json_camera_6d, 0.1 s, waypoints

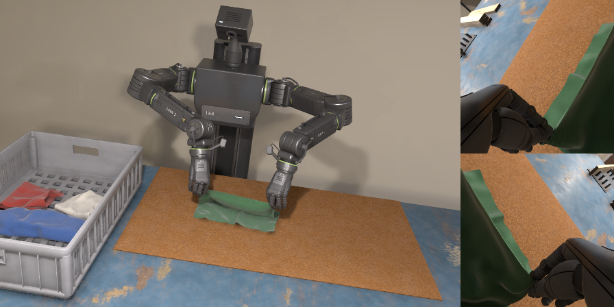R -91 122 1487, -14 76 63, 14 65 -75, 0, tips 9 38 105, 19 42 105, 1 42 107, -10 38 102, -23 40 92. L 135 159 1452, 2 80 60, 51 -52 68, 0, tips 13 -38 104, 21 -38 104, 6 -41 107, -11 -38 103, -24 -40 92. Base. Camera 807, 10 -90 -41
{"right": {"position": [-0.091, 0.122, 1.487], "rotation": [0.980, 0.015, 0.196, 0.140, 0.646, -0.750], "gripper": 0.000, "thumb": [0.009, 0.038, 0.105], "index": [0.019, 0.042, 0.105], "middle": [0.001, 0.042, 0.107], "ring": [-0.010, 0.038, 0.102], "little": [-0.023, 0.040, 0.092]}, "left": {"position": [0.135, 0.159, 1.452], "rotation": [-0.861, -0.293, 0.416, 0.508, -0.524, 0.683], "gripper": 0.000, "thumb": [0.013, -0.038, 0.104], "index": [0.021, -0.038, 0.104], "middle": [0.006, -0.041, 0.107], "ring": [-0.011, -0.038, 0.103], "little": [-0.024, -0.040, 0.092]}, "base": [0.000, 0.000, 0.000]}

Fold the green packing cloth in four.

{"right": {"position": [-0.099, 0.157, 1.481], "rotation": [0.982, 0.022, 0.190, 0.122, 0.694, -0.710], "gripper": 0.000, "thumb": [0.015, 0.064, 0.093], "index": [0.016, 0.028, 0.099], "middle": [0.004, 0.032, 0.102], "ring": [-0.010, 0.039, 0.102], "little": [-0.023, 0.040, 0.092]}, "left": {"position": [0.126, 0.200, 1.443], "rotation": [-0.861, -0.288, 0.419, 0.508, -0.532, 0.677], "gripper": 0.000, "thumb": [0.014, -0.056, 0.096], "index": [0.016, -0.029, 0.099], "middle": [0.004, -0.033, 0.102], "ring": [-0.011, -0.039, 0.103], "little": [-0.023, -0.040, 0.092]}, "base": [0.000, 0.000, 0.000]}
